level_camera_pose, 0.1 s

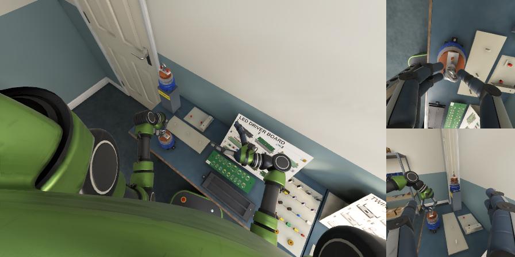R 140 628 296, -62 0 78, 78 0 62, 126, tips 0 -75 146, 12 74 147, -12 74 147. L -182 842 420, -2 100 -3, 54 3 84, 25, tips 0 21 146, 12 -22 146, -12 -21 147. Camera 1025, 0 89 46, 100 0 0
R535657324438500578578500562126t500500500i500500500m500500500 L455711355498600497554503584025t500500500i500500500m500500500

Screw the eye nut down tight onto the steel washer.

L455711355498600497554503584015t500494500i500505500m500505500
